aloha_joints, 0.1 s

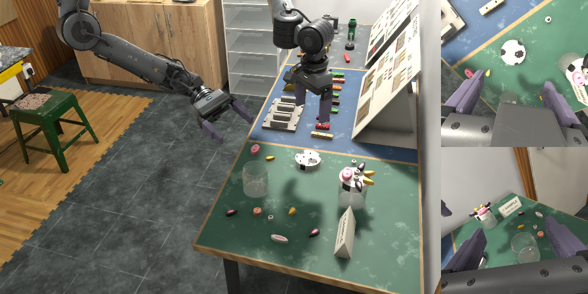R joints 17 16 -113 74 68 -16 -132, 307 39 190, 83 48 -29, 46 -88 -14, 94. L joints -20 1 -8 109 49 -88 66, 290 260 196, 0 0 -100, 96 30 0, 94. Torso joints 711. Base. Camera 1169 -88 806, -79 8 -61, 17 98 -9
[-0.353, 0.020, -0.143, 1.900, 0.862, -1.530, 1.151, 1.00, 0.295, 0.282, -1.976, 1.293, 1.183, -0.279, -2.298, 1.00, 0.711, 0.000, 0.000, 0.000]

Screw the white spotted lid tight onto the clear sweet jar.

[-0.358, 0.010, -0.139, 1.898, 0.883, -1.520, 1.174, 1.00, 0.273, 0.240, -2.002, 1.204, 1.234, -0.234, -2.395, 1.00, 0.711, 0.000, 0.000, 0.000]
